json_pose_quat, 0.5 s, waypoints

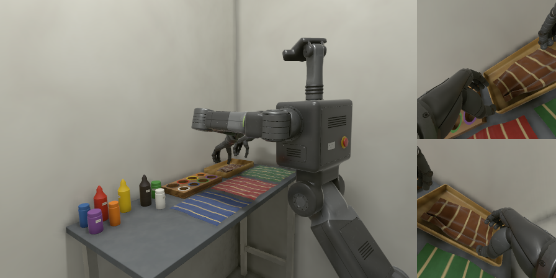R 584 -207 95, 2 11 -99, 97 23 4, 59, tips 15 12 124, 21 85 125, 4 86 125, -12 85 122, -28 87 109. L 538 -18 96, 6 -8 -99, -97 -23 -4, 50, tips 15 -16 125, 21 -80 125, 4 -81 125, -13 -81 122, -27 -82 110. Base. Camera -507 937 448, 77 -62 -16, -63 -77 -3
{"right": {"position": [0.584, -0.207, 0.095], "rotation": [0.027, -0.619, -0.784, -0.048], "gripper": 0.059, "thumb": [0.015, 0.012, 0.124], "index": [0.021, 0.085, 0.125], "middle": [0.004, 0.086, 0.125], "ring": [-0.012, 0.085, 0.122], "little": [-0.028, 0.087, 0.109]}, "left": {"position": [0.538, -0.018, 0.096], "rotation": [0.013, 0.782, -0.621, 0.049], "gripper": 0.050, "thumb": [0.015, -0.016, 0.125], "index": [0.021, -0.080, 0.125], "middle": [0.004, -0.081, 0.125], "ring": [-0.013, -0.081, 0.122], "little": [-0.027, -0.082, 0.110]}, "base": [0.000, 0.000, 0.000]}

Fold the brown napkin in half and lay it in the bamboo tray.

{"right": {"position": [0.656, -0.231, 0.070], "rotation": [0.038, -0.622, -0.781, -0.035], "gripper": 0.054, "thumb": [0.015, 0.013, 0.124], "index": [0.021, 0.081, 0.126], "middle": [0.004, 0.081, 0.125], "ring": [-0.012, 0.082, 0.122], "little": [-0.027, 0.084, 0.109]}, "left": {"position": [0.604, -0.050, 0.070], "rotation": [0.032, 0.782, -0.621, 0.041], "gripper": 0.039, "thumb": [0.015, -0.023, 0.124], "index": [0.021, -0.075, 0.125], "middle": [0.004, -0.077, 0.125], "ring": [-0.013, -0.077, 0.122], "little": [-0.027, -0.079, 0.110]}}
